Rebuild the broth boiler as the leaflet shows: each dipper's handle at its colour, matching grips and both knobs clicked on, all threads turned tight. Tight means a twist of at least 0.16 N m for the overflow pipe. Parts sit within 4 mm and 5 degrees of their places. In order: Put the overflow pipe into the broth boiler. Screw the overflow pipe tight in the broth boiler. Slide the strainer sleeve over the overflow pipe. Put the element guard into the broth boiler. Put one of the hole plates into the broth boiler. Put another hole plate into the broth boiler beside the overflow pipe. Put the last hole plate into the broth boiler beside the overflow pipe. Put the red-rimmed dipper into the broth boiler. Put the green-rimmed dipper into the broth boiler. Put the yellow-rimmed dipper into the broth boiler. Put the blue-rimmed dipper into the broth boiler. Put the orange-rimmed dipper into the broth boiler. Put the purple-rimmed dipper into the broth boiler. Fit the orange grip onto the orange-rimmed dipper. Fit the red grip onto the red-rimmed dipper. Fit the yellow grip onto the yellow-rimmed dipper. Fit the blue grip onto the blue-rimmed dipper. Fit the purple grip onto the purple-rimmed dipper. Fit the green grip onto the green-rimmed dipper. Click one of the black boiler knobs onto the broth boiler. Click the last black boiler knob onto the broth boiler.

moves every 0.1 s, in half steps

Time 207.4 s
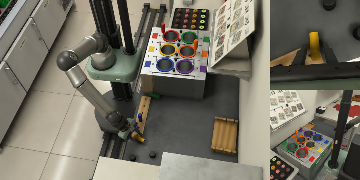C553 R467869441548587489449517416040e392752488

hold
hold
R500500500500500500460
hold
hold
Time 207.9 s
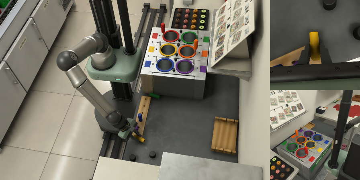C553 R467869441548587489449517416022e392752488

hold
R500486500
R500458503
R501426516506502500500
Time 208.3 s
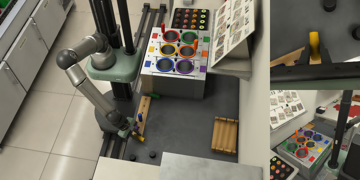C553 R467865441548587489449517416022e392749490

R504400533513506501500
R508392554524510504500
R514398574534516506500
R520410591544520507500
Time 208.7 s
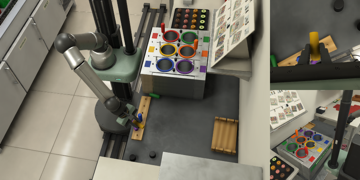C553 R469843452545589500442529424022e394733503

R524424606548522509500
R528436616549524513500e528456545
R530446623554526517500e531464540
R528452624555526518500
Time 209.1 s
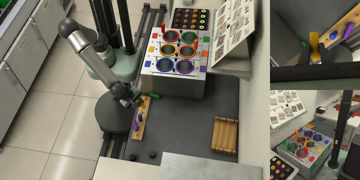C553 R474828477539589525426546450022e400723514

R530452626555526521500
R530452626555526527500
R531452627555526530500
R530450626552524530500
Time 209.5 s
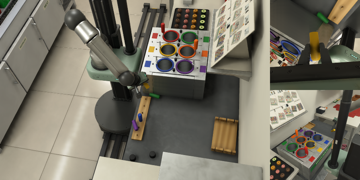C553 R481818504531580552411543486022e408717521

R528448624551522531500
R530448623548520531500
R530448623545518531500
R530448623541514530500e520490523
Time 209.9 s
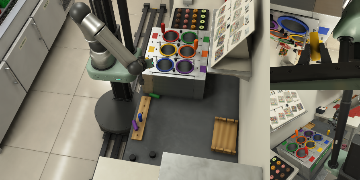C553 R487807531523564573403522512022e415714528

R531448622537512528500
R530450617530508524500
R531452616520506514500
R535466600510504507500
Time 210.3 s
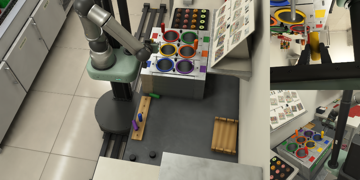C553 R494796556519551584402501521022e419710538

R544486578
R547502547
R541512518501500499500
R527514501
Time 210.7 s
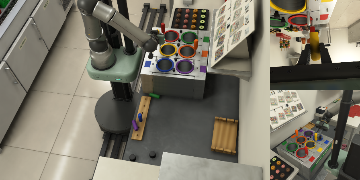C553 R503795568518550585402500521022e423711536

R511508497
R503502500
hold
hold
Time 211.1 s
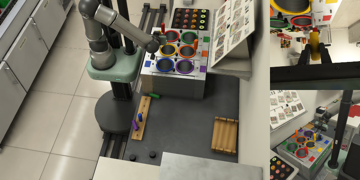C553 R505796568519549585402500522022e424712534

R499512501
R500524503
R501528501
R500526500
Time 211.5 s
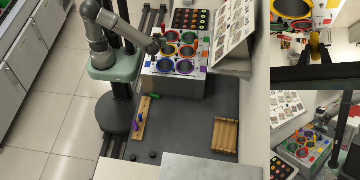C553 R505801568519549585402500522022e425714530

R500530500
R500532500
R501528499
R500522500499500501500
